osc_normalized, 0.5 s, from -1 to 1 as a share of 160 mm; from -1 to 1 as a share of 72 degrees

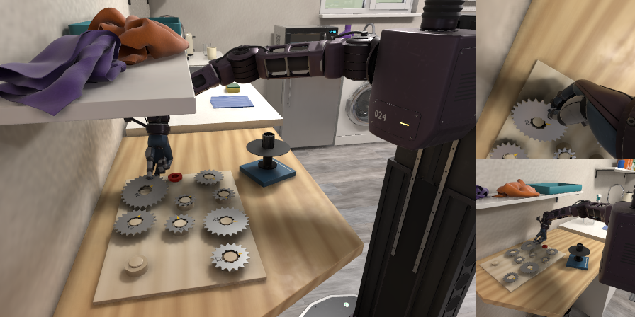R 592 -319 924, 40 78 -49, -22 -43 -87, 0, tips 13 37 104, 20 45 105, 5 45 105, -8 34 50, -18 33 45. Base. Camera 681 447 1335, -37 -82 -44, -91 41 0

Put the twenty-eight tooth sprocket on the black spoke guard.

[0.002, 0.000, 0.144, 0.240, -0.126, -0.001, 1.00, 0.000, 0.000, 0.000, 0.000, 0.000, 0.000, 0.001, 0.001, 0.007, 0.001, 0.006, -0.010, -0.002, 0.006, -0.004, 0.000, 0.000, 0.000]
